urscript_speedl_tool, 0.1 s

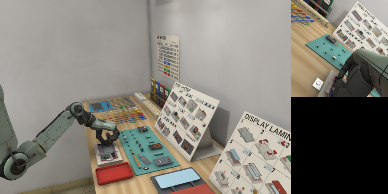R -210 581 1109, 13 99 4, 94 -13 32, 0, tips 22 45 129, 25 67 131, 8 52 83, -13 49 73. Camera 603, -2 29 96, 100 5 0

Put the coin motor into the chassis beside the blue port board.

speedl(in_tool([-0.001, -0.001, 0.003, 0.01, -0.06, -0.01]), a=5)
rq_move(255)
set_thumb([0.000, 0.000, 0.000])
set_index([0.000, 0.000, 0.000])
set_middle([0.000, 0.000, 0.000])
set_ring([0.000, 0.000, 0.000])
